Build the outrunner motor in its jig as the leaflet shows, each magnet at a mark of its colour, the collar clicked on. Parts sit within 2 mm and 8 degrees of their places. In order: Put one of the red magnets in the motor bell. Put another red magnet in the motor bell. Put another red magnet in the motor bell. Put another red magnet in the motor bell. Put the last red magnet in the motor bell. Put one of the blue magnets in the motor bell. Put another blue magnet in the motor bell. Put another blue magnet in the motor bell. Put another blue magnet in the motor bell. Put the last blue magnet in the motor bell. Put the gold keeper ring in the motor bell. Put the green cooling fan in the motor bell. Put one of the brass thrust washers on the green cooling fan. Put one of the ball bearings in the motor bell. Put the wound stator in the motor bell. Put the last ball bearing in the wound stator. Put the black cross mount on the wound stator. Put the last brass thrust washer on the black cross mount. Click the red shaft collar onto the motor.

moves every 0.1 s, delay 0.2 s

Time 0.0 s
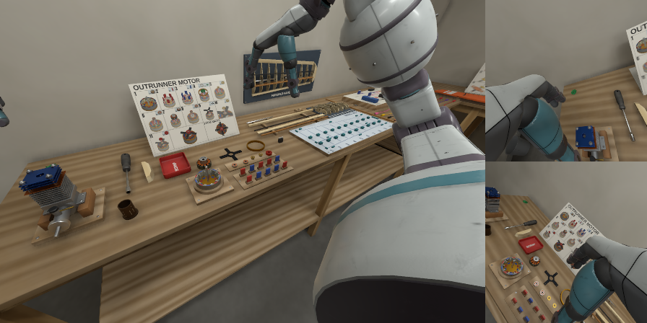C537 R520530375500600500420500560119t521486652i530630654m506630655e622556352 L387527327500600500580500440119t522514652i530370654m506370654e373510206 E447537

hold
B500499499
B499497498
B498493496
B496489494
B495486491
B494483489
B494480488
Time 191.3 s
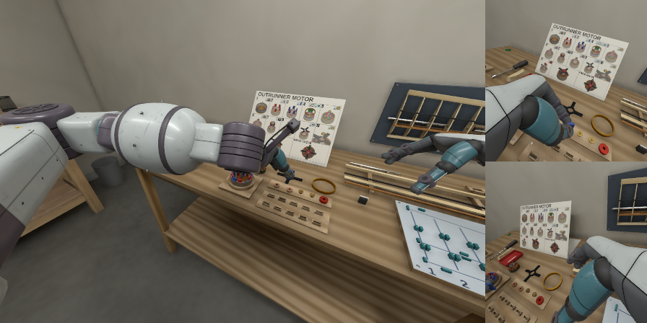C533 R606564342435574516523500597119t521486652i530630654m506630655e654511196 L533576357566574514523498403000t521452653i525432655m509445579e392540343 E529532

L459501518500482501500e485500491
L458501519501482501500e481499490
L459507519500484501500e482503489
L463509518500487500500e481503487
L474521511500493501500e486508490
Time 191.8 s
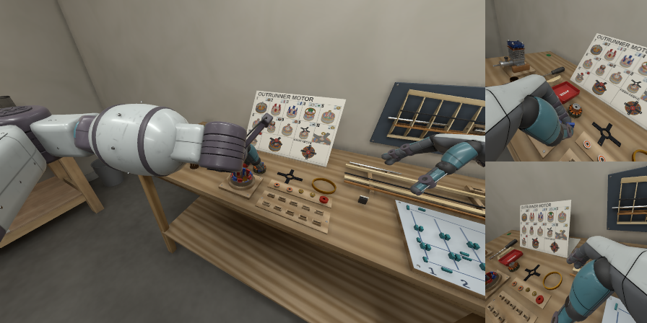C533 R606564342435574516523500597119t521486652i530630654m506630655e654512196 L511577367558574534553498415000t521452653i525432655m509445579e383541337 E529532

L486525506e491508493
L495524503
L499518501
L500510499
hold
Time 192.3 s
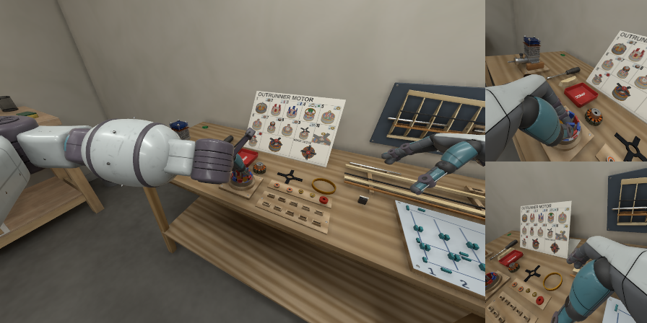C533 R606564342435574515523500597119t521486652i530630654m506630655e654511196 L502587372554575539560498420000t521452653i525432655m509445579e375544333 E529532

hold
hold
L500502501499500500500
L500505502
L499506502
L499506500
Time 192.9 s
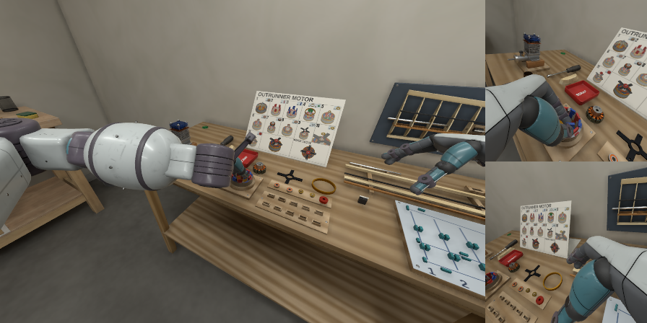C533 R606564342435574515523500597119t521486652i530630654m506630655e654511196 L502590372554575539560498420000t521452653i525432655m509445579e376545333 E529532

L500505500
L501504500
L501503499
L501503498
L500504498
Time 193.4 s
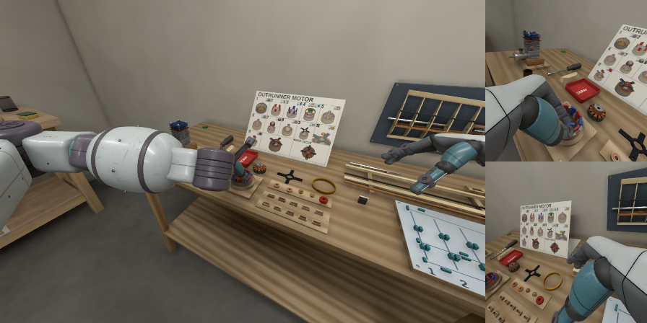C533 R606564342435574515523500597119t521486652i530630654m506630655e654511196 L501592372554575539560498420000t521452653i525432655m509445579e376546333 E529532

L500504499t502488496m500499500
L500505500
L500505501
L499506501
L499505501
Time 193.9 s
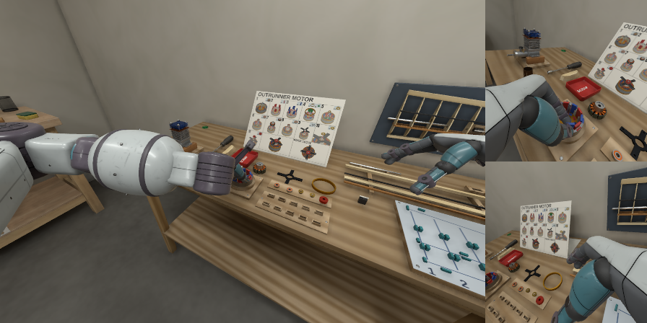C533 R606564342435574515523500597119t521486652i530630654m506630655e654511196 L502595372554575539560498420000t521452653i525432655m509444579e376547333 E529532

L500503500
hold
hold
hold
hold
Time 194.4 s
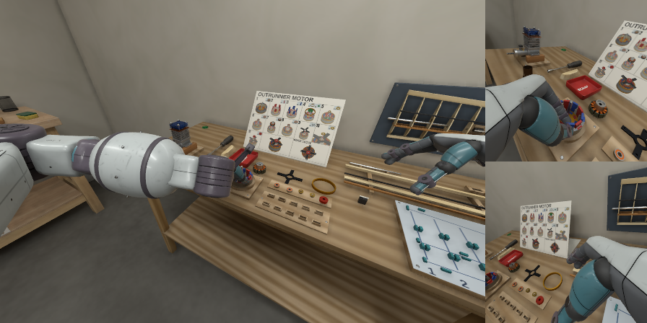C533 R606564342435574515523500597119t521486652i530630654m506630655e654511196 L502596372554575539560498420000t521452653i525432655m509444579e376548333 E529532

hold
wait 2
Lt501494498i501506498
Lt500501500i500501500
Li500499500
hold
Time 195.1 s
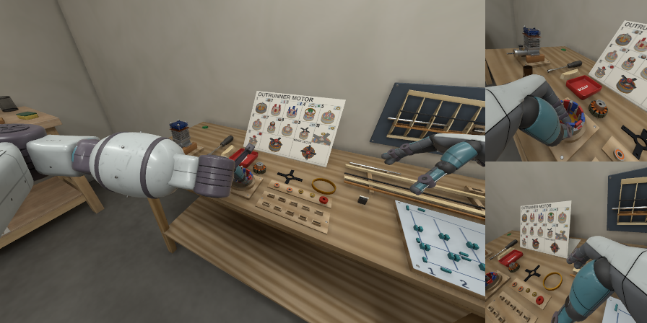C533 R606564342435574515523500597119t521486652i530630654m506630655e654511196 L502596372554575539560498420000t521452653i525432655m509444579e376548333 E529532

Lt500501500i500499500
Li500499500
Lt500504500i499496500
hold
Li499498500
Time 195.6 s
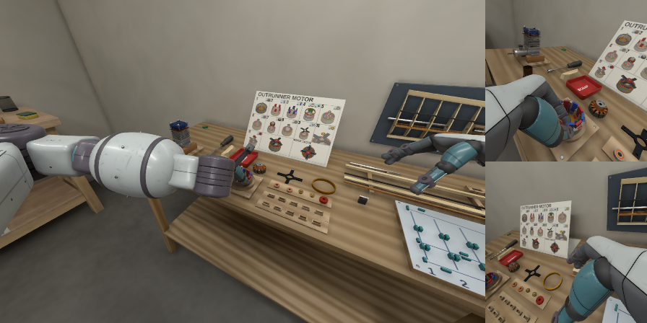C533 R606564342435574515523500597119t521486652i530630654m506630655e654511196 L502596372554575539560498420000t521454653i524430655m509444579e376548333 E529532

Li500499500m500499504
Lm500501508
Lm500501505
Lm500502508
Lm500501506
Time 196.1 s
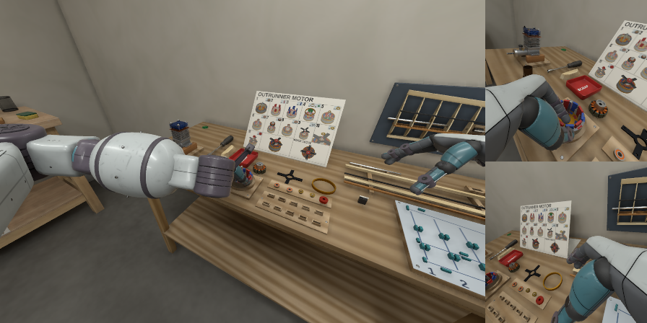C533 R606564342435574515523500597119t521486652i530630654m506630655e654511196 L502596372554575539560498420002t521457653i524427655m509444583e376548333 E529532

Lm500500506
L499497499t500503500i499496500m499500503
L498490498t500507500i499493500e498493499
L497479497t500510500i499490500m500500501e496489498
L498466496t501511500i499489500e496487498
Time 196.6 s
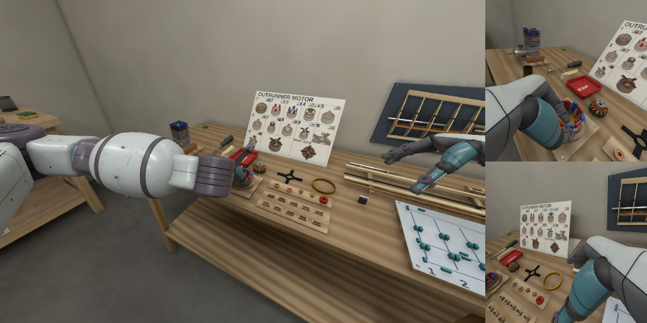C533 R606565342435574515523500597119t521486652i530630654m506630655e654511196 L501596372554575538560498420002t521458653i524426655m509446592e376548333 E529532

L505466497500504501500t500512500i498489500e501488500
L517478501501509503500t500512500i498489500e508491505
L526490504503514505500t500512500i499489499
L528496504503517506500t500512500i499489499
L525499504503517506500t500511500i500488500
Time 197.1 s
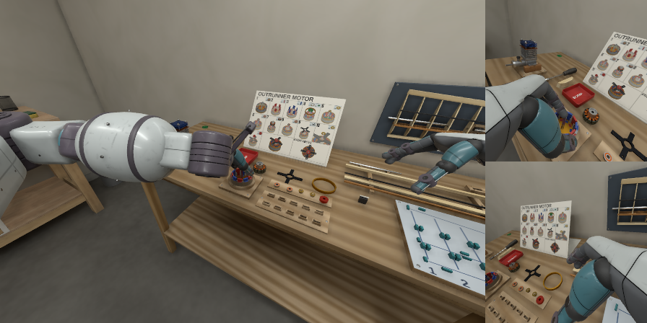C533 R606564342435574515523500597119t521486652i530630654m506630655e654511196 L504582371555576536555500417026t521474653i522410655m509446593e376542333 E529532

L523499503504518506500t500511500i500488500
L522500503504518506500t500511500i500489500
L522500503504518506500t500512500i500489500e503495502
L521500504504518506500t500511500i500490500e504494502
L520500503503518506500e503495502
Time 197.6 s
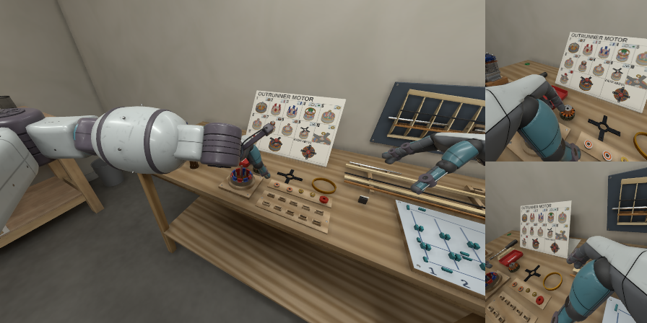C533 R606564342435574515523500597119t521486652i530630654m506630655e654511196 L518580372554581523525510404052t521491653i521392655m509446593e380541336 E529532

L520501503503518506500
L520499503504518506500
L519501503503517506500
L519500503503517506500
L519500503504518506500e508492505
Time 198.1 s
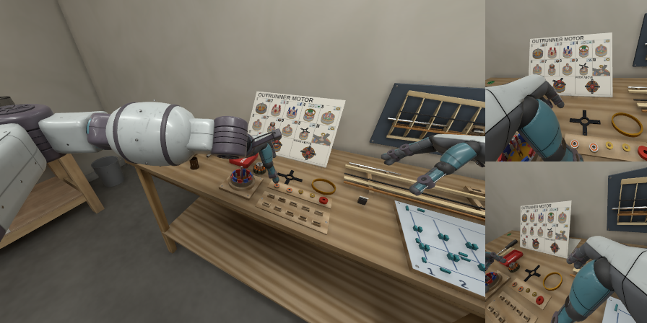C533 R606565343435574515523500597119t521486652i530630654m506630655e654512196 L529582373549586511490518402068t521502653i521382655m509446593e384539338 E529532

L519499503504518505500
L519499503503518505500
L519499503503517506500
L519500503503517506500
L520500502503518506500
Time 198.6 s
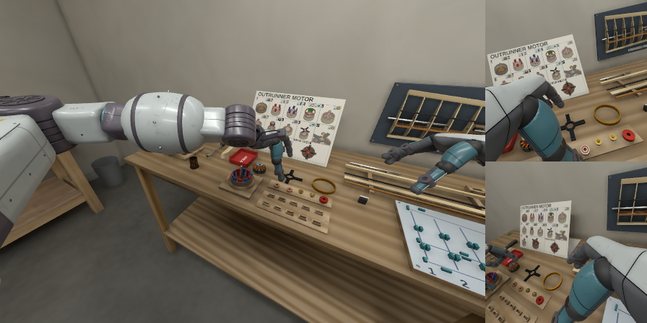C533 R606564342435574515523500597119t521486652i530630654m506630655e654511196 L539581374541591502457521412068t521502653i521382655m509446593e389535341 E529532

L520500502504518506500e520488508
L520499502504517506500
L520498503503517506500
L521500502503517507500
L522500502504517506500
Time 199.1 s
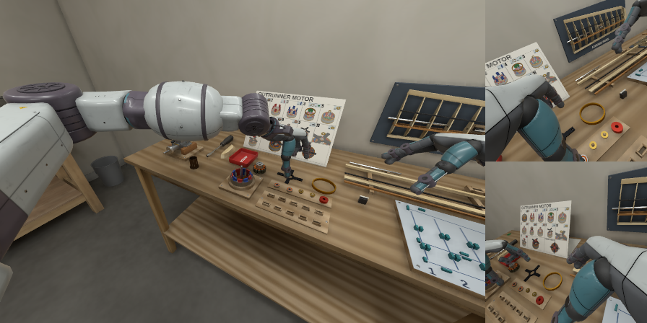C533 R606564342435574515523500597119t521486652i530630654m506630655e654511196 L549581375528596496428519433068t521502653i521382655m509446593e400529346 E529532

L522500502504517506500
L522499502503518506500
L523499502503518507500e534495508
L525501502504517507500
L527501502504517506500
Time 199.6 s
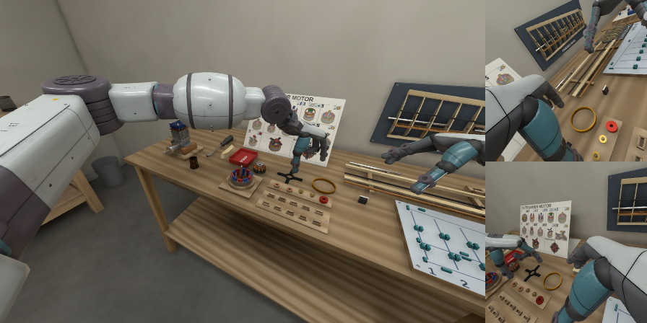C533 R606564342435574515523500597119t521486652i530630654m506630655e654511196 L561581376515599495409512461068t521502653i521382655m509446593e415527350 E529532

L527507502503517506500
L528513502503515506500
L524523502503511504500e535510504
L517533501e520511502
L508535501501501500500
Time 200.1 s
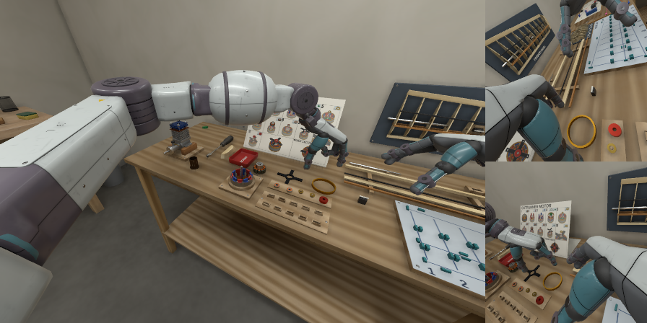C533 R606565342435574515523500597119t521486652i530630654m506630655e654511196 L574584377502600499400501492068t521502653i521382655m509446593e437529354 E529532

L502527500
L499518500
hold
hold
hold
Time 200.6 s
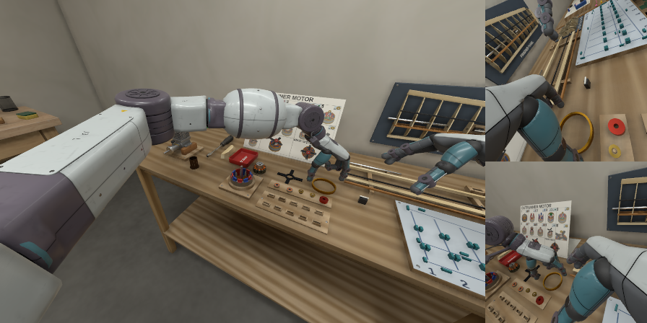C533 R606564342435574515523500597119t521486652i530630654m506630655e654511196 L579599377500600500400500497068t521502653i521382655m509446593e443535355 E529532

L500500500
L500502500
L500508500
L500514500
L500516500
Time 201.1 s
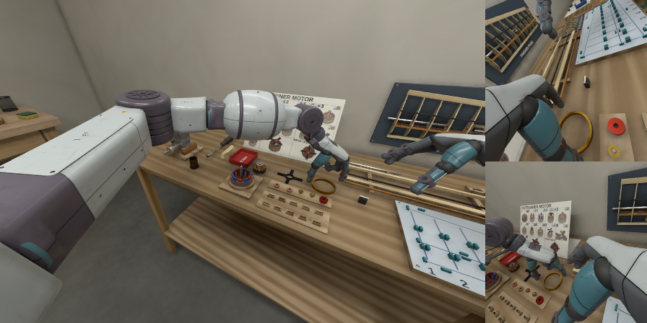C533 R606564342435574515523500597119t521486652i530630654m506630655e654511196 L579599378500600500400500497068t521502653i521382655m509446593e443535355 E529532

L500513500
L500508500
hold
hold
hold
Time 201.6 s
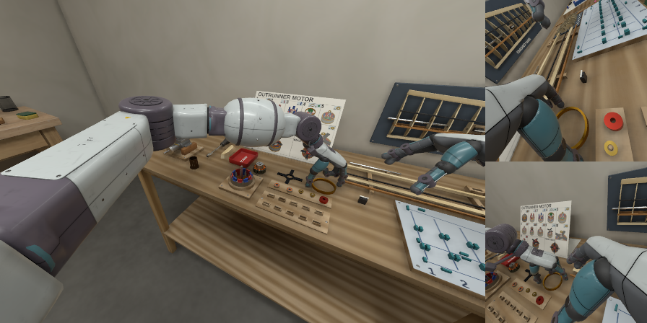C533 R606564342435574515523500597119t521486652i530630654m506630655e654511196 L579605378500600500400500497068t521502653i521382655m509446593e443539355 E529532

Lt500498500i500502500
Lt500495500i500506500
L500501500t500491500i500509500
Lt500488500i500512500
Lt500487500i500512500
Lt501497500i501503500
Lt501494501i501507501m500500498
Lt501489501i502511501m500501496
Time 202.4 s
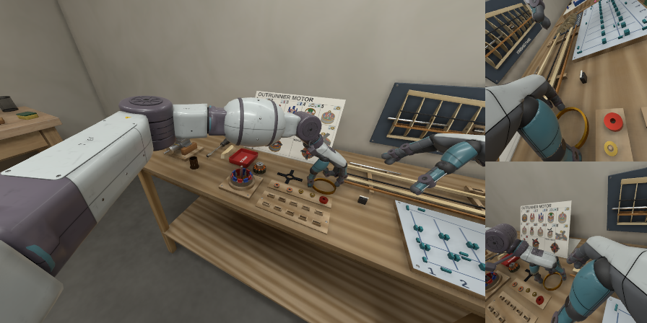C533 R606564342435574515523500597119t521486652i530630654m506630655e654511196 L579605378500600500400500497055t521494653i521392654m509446593e443539355 E529532

Lt500488500i501513500
L500501500t500487500m500500496
L500498500m500500496e501495500
L500491500t501488500m500500496e501492500
L500480500500499500500e500489500
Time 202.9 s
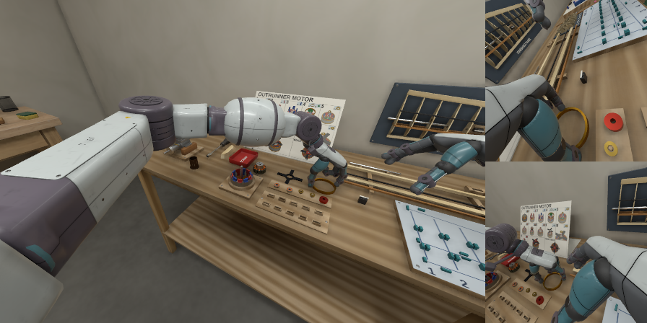C533 R606564342435574515523500597119t521486652i530630654m506630655e654511196 L579605377500600500400500497053t521493653i521393654m509446588e443539355 E529532

L499467500500497500500m500500496e497482499
L496457500500495500500e494476498
L486456501500494500500m500500496e485475497
L475462501500493500500e474478496
L462475502499492500500m500499498e463485495
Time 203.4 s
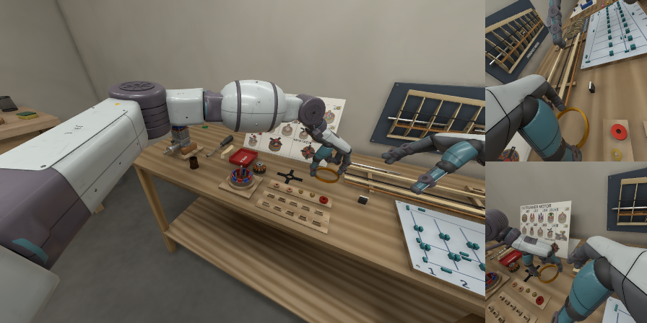C533 R606564342435574515523500597119t521486652i530630654m506630655e654511196 L578590377500600500400500492053t521493653i521393654m509446582e441531355 E529532

L453488503499491500500e454491493
L449496504500490500500e451496491
L449499502500491501500m500499499e451499489
L449501502499491501500e452500487
L450500503499490501500e453499485
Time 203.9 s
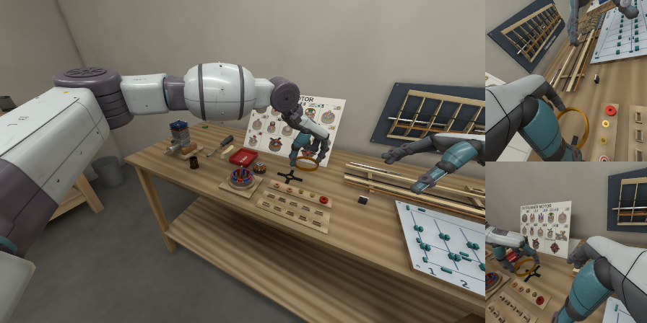C533 R606564342435574515523500597119t521486652i530630654m506630655e654511196 L555580379501600500403501475053t521493653i521393654m509445580e420523351 E529532

L450500503500491501500e454500483
L449500502500491501500e457502482
L449500502499491501500e455507480
L450499503500492500500e457506478
L449500503500493501500e460505477
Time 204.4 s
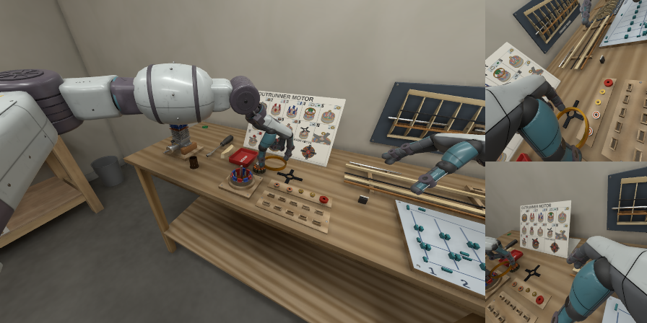C533 R606564342435574515523500597119t521486652i530630654m506630655e654511196 L527580380500600500409500458054t521493653i521393654m509444579e395524342 E529532

L451502503500494501500
L462510502499496500500
L473520501499497501500
L486521501
L496517501
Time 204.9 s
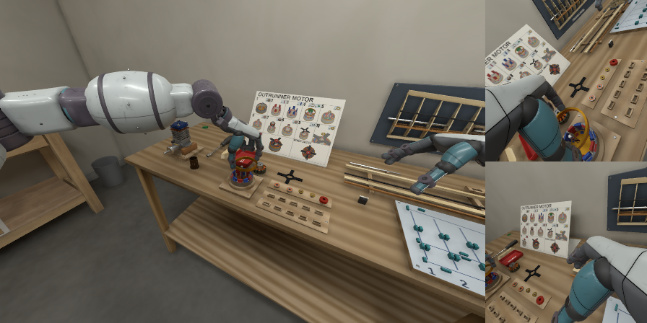C533 R606564342435574516523500597119t521486652i530630654m506630655e654511196 L503583381501600500414501448054t521493653i521393654m509444579e374529330 E529532

L500509500
hold
L500499500
hold
hold
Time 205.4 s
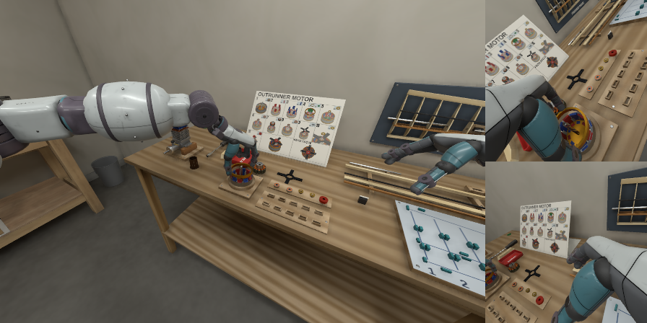C533 R606564342435574515523500597119t521486652i530630654m506630655e654511196 L500589381499600500415499448054t521493653i521393654m509444579e371532329 E529532

L501502500
L501504500501500500500
L500505500
L500504500
L500504500
L500503500
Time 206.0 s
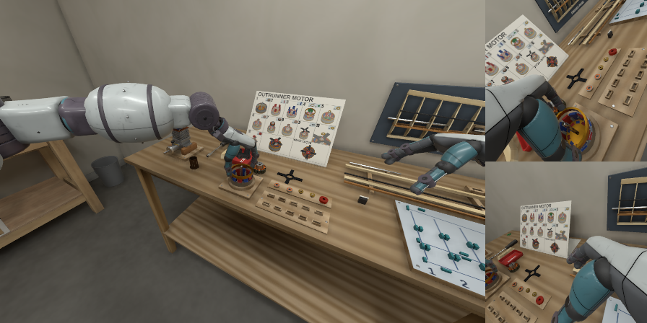C533 R606564342435574515523500597119t521486652i530630654m506630655e654511196 L501591381499600501415500448054t521493653i521393654m509444579e371532329 E529532

L500502500
L501501501
L500501501
L498500500
L498500498
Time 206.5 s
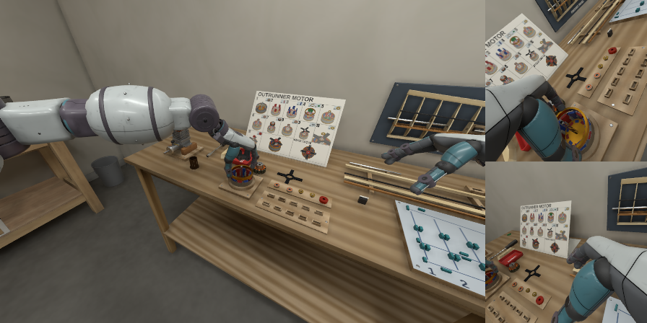C533 R606564342435574515523500597119t521486652i530630654m506630655e654511196 L501592382499600501415500448054t521493653i521393654m509444579e371533329 E529532

L500500497
L502501499
hold
L501501501
L500501502e501497501
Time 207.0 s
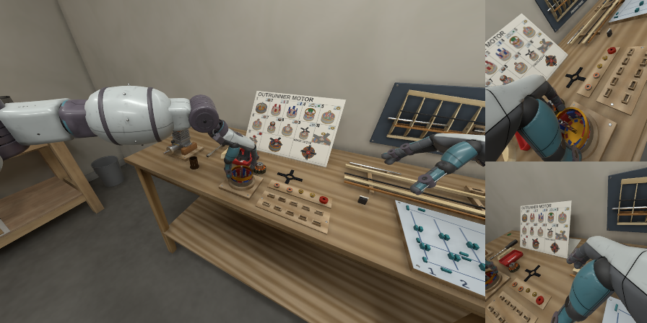C533 R606564342435574515523500597119t521486652i530630654m506630655e654511196 L501592381499600501415500448054t521493653i521393654m509444579e371533329 E529532

L499502501e500498501
L499503499e500500500
L499504499
L500502500
L500503500
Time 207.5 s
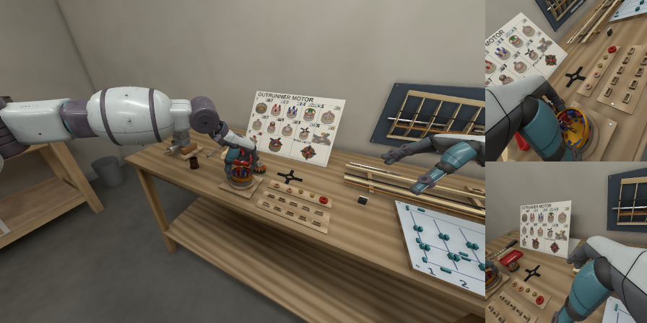C533 R606565342435574515523500597119t521486652i530630654m506630655e654511196 L501594381499600501415500448054t521493653i521393654m509444579e371533329 E529532

hold
hold
hold
L500498500
L500496500
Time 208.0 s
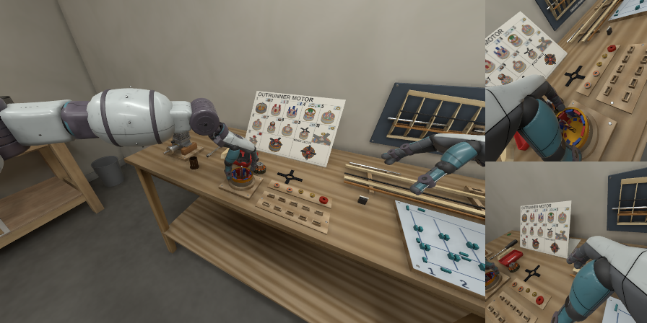C533 R606565342435574515523500597119t521486652i530630654m506630655e654511196 L501595381499600501415500448054t521493653i521393654m509444579e371533329 E529532

L500494500
L500492500
L500492500
L500493500
L500494500
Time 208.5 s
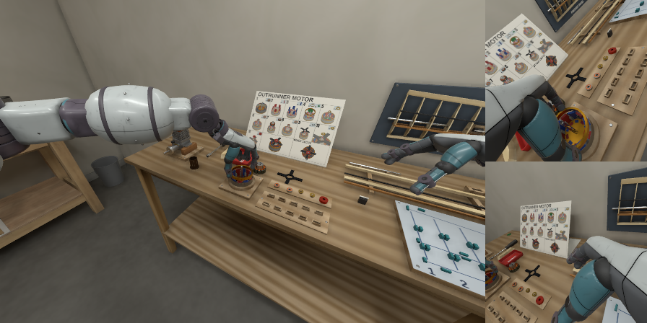C533 R606565342435574515523500597119t521486652i530630654m506630655e654511196 L501592381499600501415500448054t521493653i521393654m509444579e371532329 E529532

L500495500
hold
hold
hold
L501502500
L501504500
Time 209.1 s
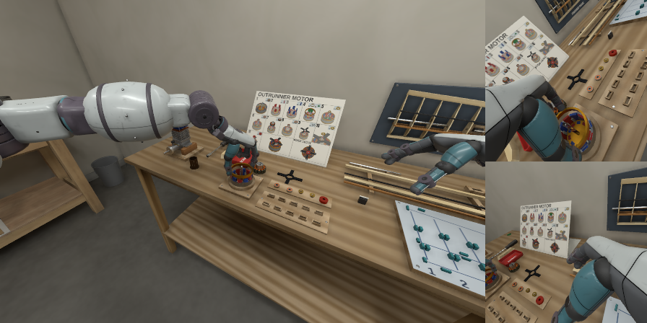C533 R606565342435574515523500597119t521486652i530630654m506630655e654511196 L501589381499600501415500448054t521493653i521393654m509444579e371532329 E529532

L500505500
L500504500
L500503500
L500503500
L500502501
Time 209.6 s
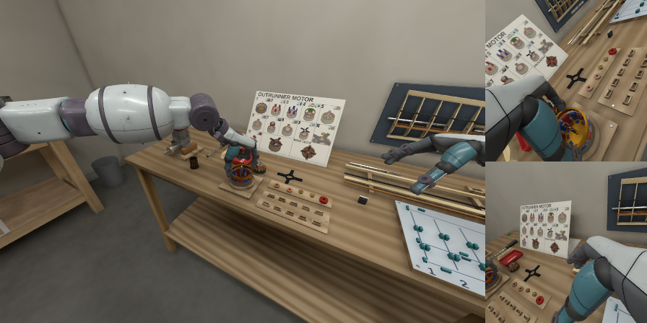C533 R606565342435574515523500597119t521486652i530630654m506630655e654511196 L501591381499600501415500448054t521493653i521393654m509444579e371532329 E529532

L500501502
L500501501
L499501499
hold
L500500498
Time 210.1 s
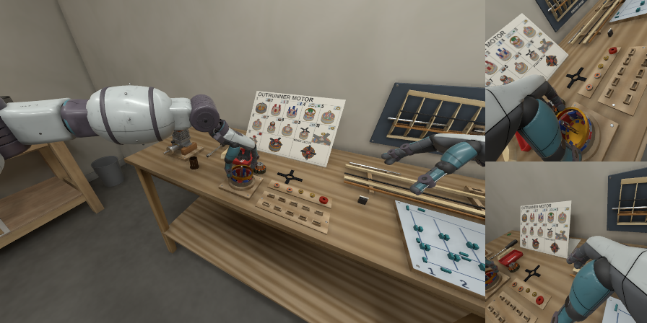C533 R606565342435574515523500597119t521486652i530630654m506630655e654511196 L501592382499600501415500448054t521493653i521393654m509444579e371533329 E529532

hold
L502500500
L501501501
L500501502
L499502501e500497501
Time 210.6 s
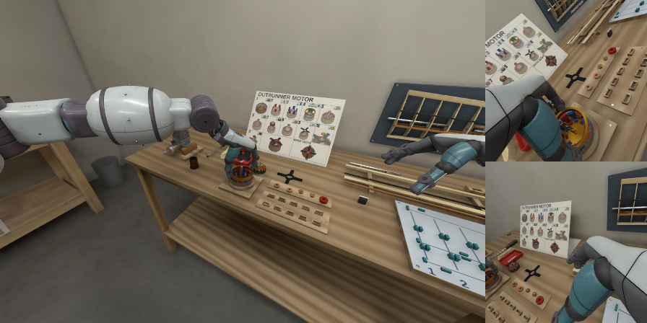C533 R606565342435574515523500597119t521486652i530630654m506630655e654511196 L501592381499600501415500448054t521493653i521393654m509444579e371533329 E529532

L499502499
L500503499
L500504500
L500503500
L500502500
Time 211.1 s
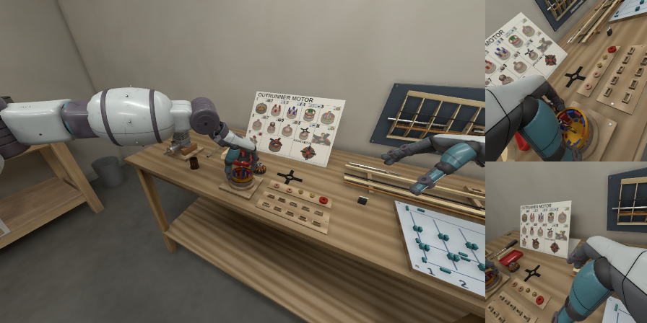C533 R606565343435574515523500597119t521486652i530630654m506630655e654512196 L501594382499600501415500448054t521493653i521393654m509444579e371533329 E529532

hold
Lt499488500
L500500500
hold
hold
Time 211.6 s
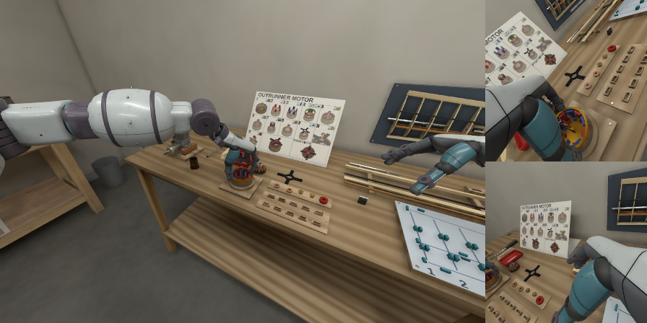C533 R606565342435574515523500597119t521486652i530630654m506630655e654512196 L501595382499600501415500448054t521493653i521393654m509444579e371533329 E529532

Lt500491500i501507501
Lt500501502i500495502m500501504
Lt501508501i500488501m500500507
Lt501517499i500480497m500499509
Lt502514499m500500508
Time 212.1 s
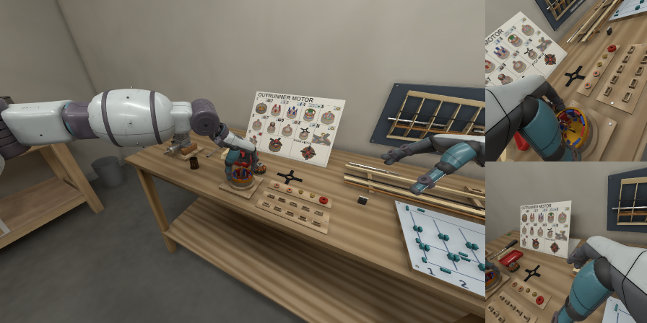C533 R606565342435574515523500597119t521486652i530630654m506630655e654512196 L501595382499600501415500448056t520494654i521390656m509445581e371533329 E529532

Lt501513498m500500507
Lt500507498i500497500m500501505
hold
Li501500501
Li500499500
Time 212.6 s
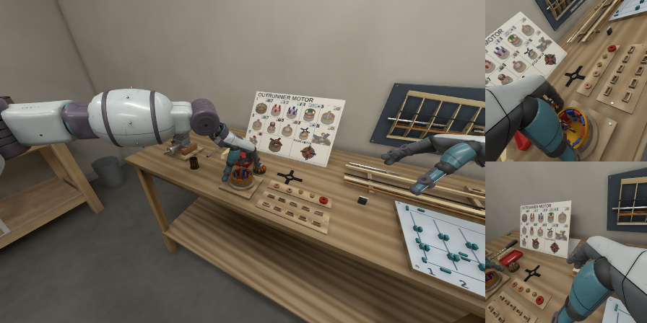C533 R606565342435574515523500597119t521486652i530630654m506630655e654512196 L501595382499600501415500448085t522513652i521371653m509445592e371533329 E529532

hold
L500498500t500495502i500502501
L500490500t500491502i500505502
L500479500i500509502
L500466500500498500500i500505501
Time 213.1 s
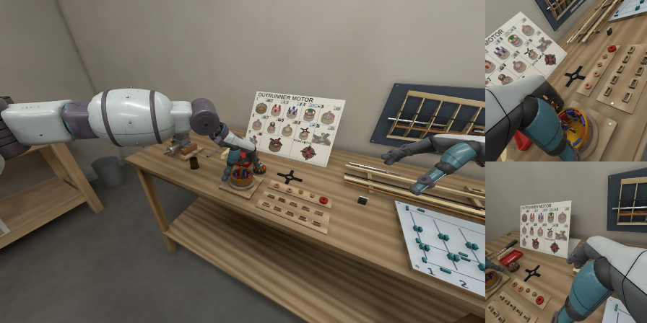C533 R606565342435574515523500597119t521486652i530630654m506630655e654512196 L501594382499600501415500448082t521511652i522372653m509445593e371533329 E529532

L500455501499496500500i500504500e501486499
L498451505499494500500i500503500e502482499
L496451510500494500500t500504500i500501500
L493456514500494500500t500500501i500504501m500500499
L492463516500495500500t500504499i500501500m499500500
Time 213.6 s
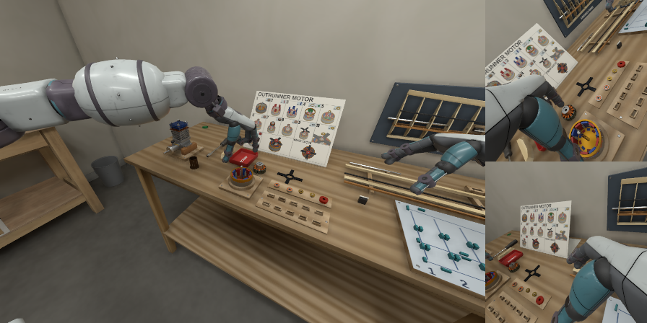C533 R606564342435574515523500597119t521486652i530630654m506630655e654511196 L500572383500600500418500442070t521504655i522381655m509445593e371527328 E529532

L493473514500496500500t500498500
L495481510m500500501
L498490505
Lt500498499
Lt500497500
